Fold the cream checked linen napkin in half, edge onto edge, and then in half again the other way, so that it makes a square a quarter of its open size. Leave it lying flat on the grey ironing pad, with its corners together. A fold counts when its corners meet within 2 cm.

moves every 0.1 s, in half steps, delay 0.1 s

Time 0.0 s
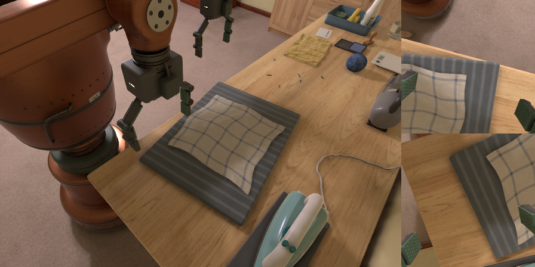C549 R481597338500600500568500573138e404543293 L514603441500600500569500573138e482557522

hold
R498504499 L500504500e503510500
R501516498e509532492 L500514500e510530497
R501530498e514556486 L501528498e515554494
R501546498502500501500e521576481 L502544497502500501500e519574492
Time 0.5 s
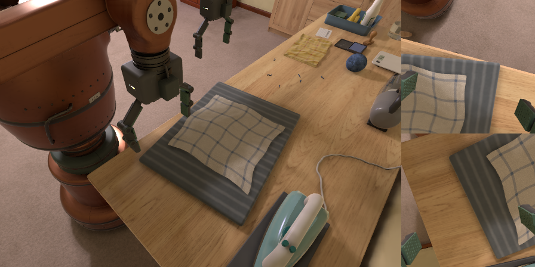C549 R481599338500600500568500573138e404545293 L514604441500600500569500573138e482559522

R501560498e520584478 L501556498e519588492
R501564498e520586478 L501562498e518594494
R500558500e521578481 L498556499e516588492
R498554499e519572482 L498554499e516586492
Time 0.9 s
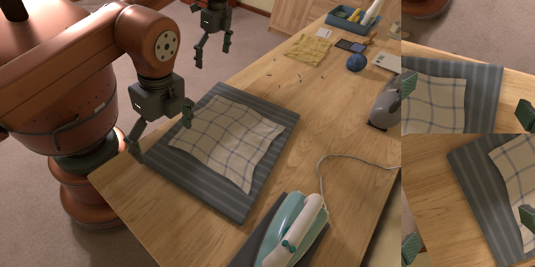C549 R481610337500600501568500573138e408560289 L515615441500600501569500573138e485574521

R500548500e518564484 L498548499e513576493
R500548500e518562484 L500548500e513576493
R499544502e518558484 L499544502e512572492
R498546499e518562484 L500548500e513580490
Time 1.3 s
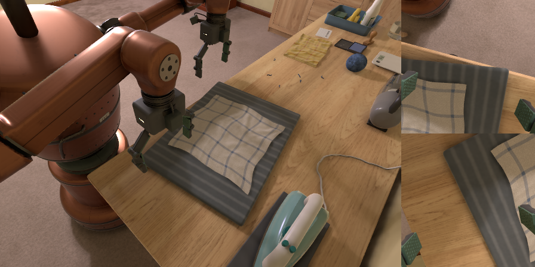C549 R481619337500600500568500573138e411572285 L515624441500600501569500573138e488589519

R498546499e518560484 L498546499e513574490
R498544499e518560484 L498546499e509568492
R499544502e520560485 L499546502e505558494
R497544500e520558485 L499544502e502552497
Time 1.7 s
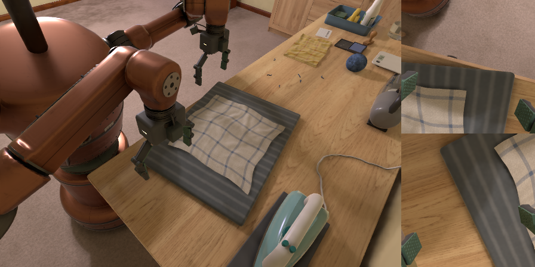C549 R481627337500600500568500573138e414583282 L515633441500600501569500573138e490603518

R499542502e520554485 L499542502e498548499
R497534500e521552486 L496536502e500546497
R496526502e520544488 L496526502500500500500e501544496
R496512502498500499500e512528494 Le501528496
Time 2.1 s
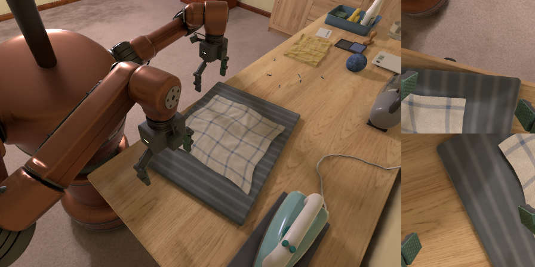C549 R481635337500600500568500573138e418594279 L514641441500600500569500573138e490612518

R498500503 L499502502498500499500
hold
hold
hold
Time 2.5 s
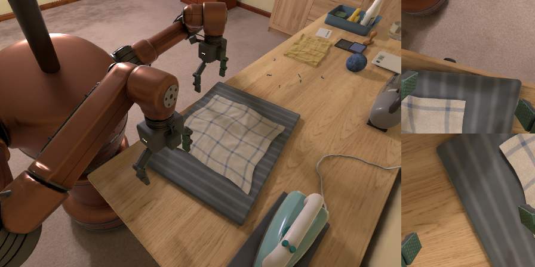C549 R481635338501600500568500573138e419597278 L514641441501600499569500573138e490616517

hold
R518496499503482500460e499482504 L518492481500514500460e513470487
R541496497505464497460e501464511 L540486460500528500460e530450472
R568494495507446495460e504448521 L567480436502544501460
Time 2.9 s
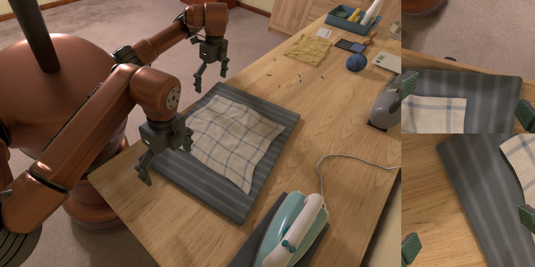C549 R483635338500600501564499577136e419597279 L516641439500600500572500569135e490615517

R581494495506438492460e513458528 L581478421500552500460
R593492495507432491460e528484535 L594480411498556499460
R596496495507430488460 L598482406500556497460
R599498495506428487460 L599488405500556497460
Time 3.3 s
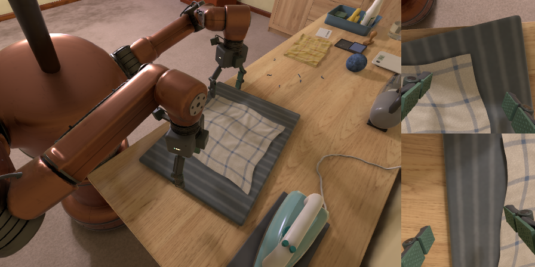C549 R498634337503600506529494595102e422589284 L531637425499600500590501543102e500602506

R599500495507430485460 L600490403500556497460
R599500495505430484460 L600492406497558498460
R596502495504430483460 L598494406497558498460
R593502495502430481460 L594496408498558496460e533452391
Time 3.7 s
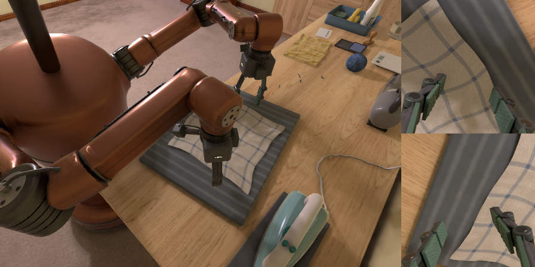C549 R516634335507599512484489598066e431593292 L549636408498600501600502508066e509587488

R591502496502430481460 L590498413498558496460e529462390
R585504496501430480467 L584500421498558496467e525474395
R577504497500430477500 L576500427497558498500
R565504498500432477500 L566500437498556496500
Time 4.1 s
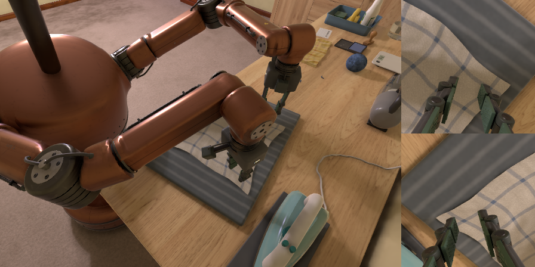C549 R532635334511598518442491581030e439595305 L565636392499600501596501472030e515579467

R552502498500436477500 L554502448500554497500
R534504499500456484500 L533502468500536497500
L515500484498518499500
hold
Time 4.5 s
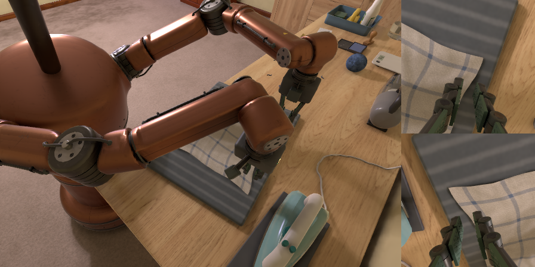C549 R541636334514596523417499556019e444595317 L574636384499600501584501445019e517577452

hold
R498498499498500499500
hold
hold
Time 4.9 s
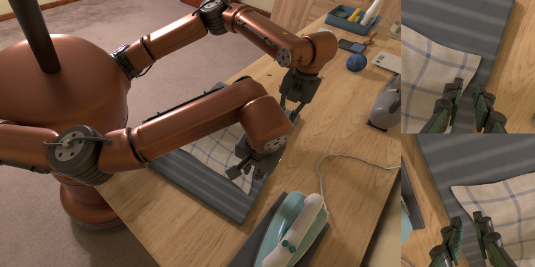C549 R541635334515596523417500555019e445596317 L574636383500600500583500445019e517577452

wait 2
L499498502
R497498500
L497496500
L497498500
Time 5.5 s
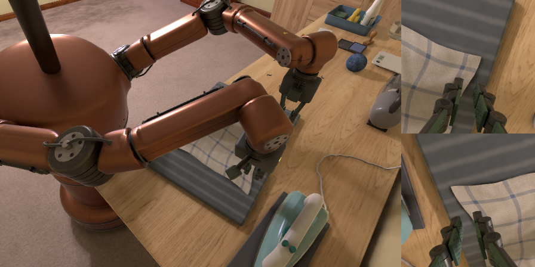C549 R541635334515596522416500555019e444596317 L574636384500600500583500445019e517577452

L497498500
hold
hold
R502518501 L498518499
R504538501 L498538499
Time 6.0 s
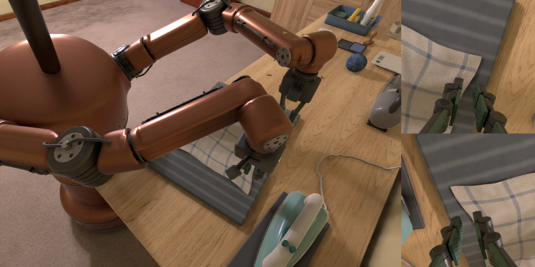C549 R541635334515596522417500555019e444596316 L574636384500600500583500445019e517577452

R506552499e502524488 L500552500500498500500
R504548498 L500548500
R501534498 L499536502
R499528502 L497526500
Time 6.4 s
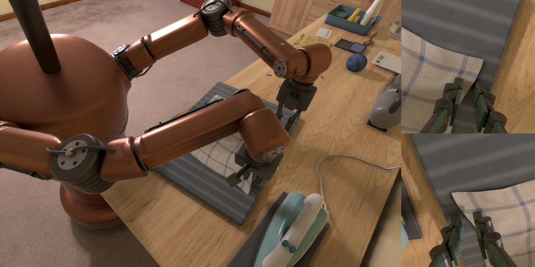C549 R542644334515596522417500555019e444599315 L574645383500600500584500446019e518579453

L498516499
hold
R500504500
L500504500
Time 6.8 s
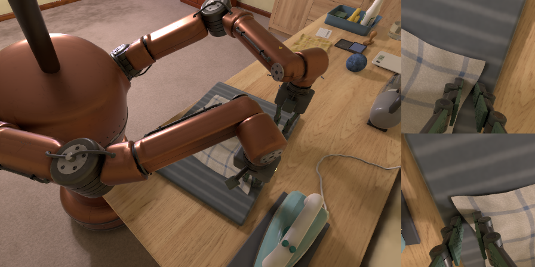C549 R542646334515596522417500555019e444602313 L574647383500600500584500446019e518579453

hold
R499504502500498500481 L500504500500500500491
R495506503 L496506502500500500481
R492508507 L491506505
R491506505 L489508507
R491506505 L489506507
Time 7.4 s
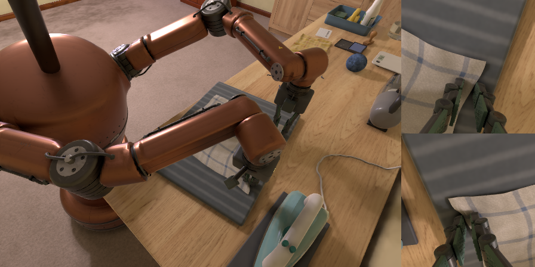C549 R541647335515596523416500554007e444602312 L574647384500600500584500446019e518580454

L493506505
hold
hold
hold
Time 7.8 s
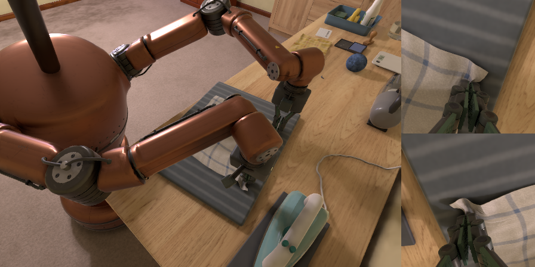C549 R540647335516596523416501554002e443603310 L572647385500600500584500445002e518580456

hold
hold
R491486505 L492484507
R480464512 L483464512e497500520
R467440522500502500500 L467440522501502498500
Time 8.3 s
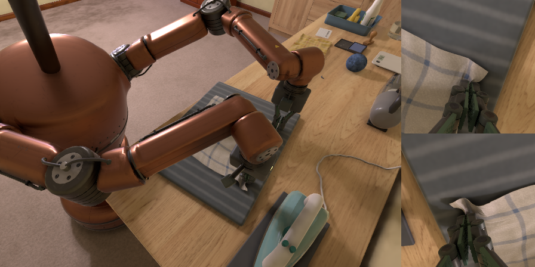C549 R539646336515596523416500554002e443603309 L572646385500600500584500446002e518580456

R452422531 L453426529
R438424540502502501500 L438424540500502500500
R426430548502502501500e468464457 L429432548500502503500
R415444555e468474454 L417444556
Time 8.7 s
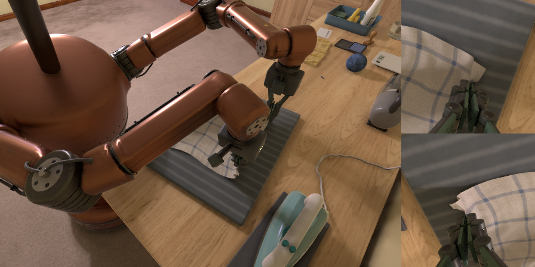C549 R531633342516596522417501556002e439598303 L563633391501600500583499445002e515579465

R409454560500502503500e465476457 L410456559502504501500
R402474562502502504500 L405474562
R402490565 L403492564
R402512565 L403510564502502504500
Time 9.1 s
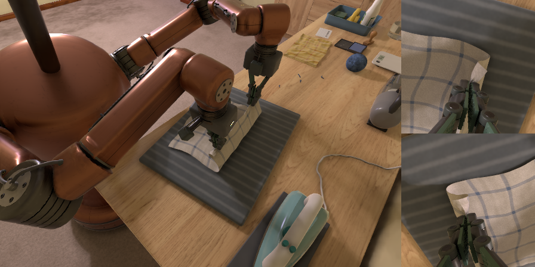C549 R514625353516596522418501557002e433594295 L547626402502600500582498443002e511581480

R403528564502502504500 L405528562
R410546559 L411546557502502504500
R419558553 L420558552500502503500
R435566543502502501500e491530480 L435564543
